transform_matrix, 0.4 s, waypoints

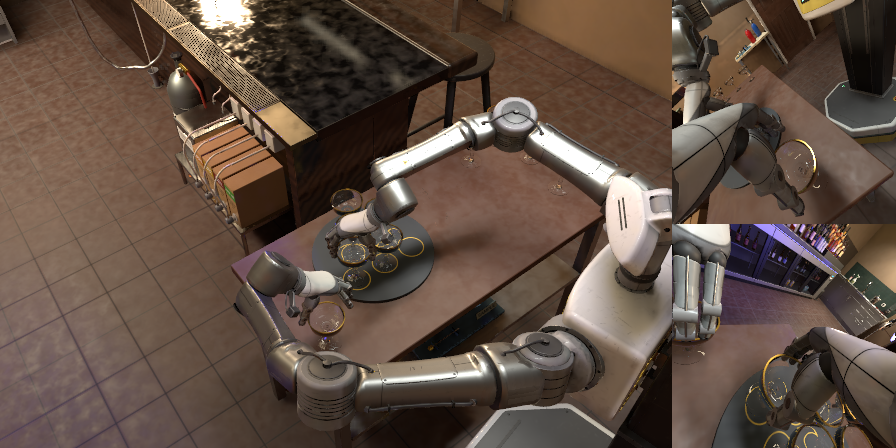R 656 133 147, 0 0 -100, 88 48 0, 81, tips 11 4 134, 25 99 136, 7 103 135, -11 100 131. L 580 309 149, 0 0 -100, 29 96 0, 104, tips 9 9 133, 25 -111 135, 7 -111 136, -11 -111 131. Base. Camera -78 864 1368, 50 -46 -73, -72 -69 -5
right matrix: -0.475 0.880 -0.002 0.656 0.880 0.475 0.003 0.133 0.003 0.000 -1.000 0.147; gripper: 0.081; thumb: 0.011 0.004 0.134; index: 0.025 0.099 0.136; middle: 0.007 0.103 0.135; ring: -0.011 0.100 0.131
left matrix: -0.957 0.291 0.002 0.580 0.291 0.957 0.002 0.309 -0.001 0.002 -1.000 0.149; gripper: 0.104; thumb: 0.009 0.009 0.133; index: 0.025 -0.111 0.135; middle: 0.007 -0.111 0.136; ring: -0.011 -0.111 0.131
base: 0.000 0.000 0.000

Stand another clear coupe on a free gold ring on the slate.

right matrix: -0.475 0.880 -0.001 0.655 0.880 0.475 0.003 0.131 0.003 0.000 -1.000 0.148; gripper: 0.066; thumb: 0.010 0.019 0.134; index: 0.025 0.092 0.136; middle: 0.006 0.097 0.135; ring: -0.012 0.096 0.131
left matrix: -0.957 0.292 0.002 0.580 0.292 0.957 0.004 0.307 0.000 0.004 -1.000 0.149; gripper: 0.103; thumb: 0.009 0.009 0.134; middle: 0.007 -0.111 0.135
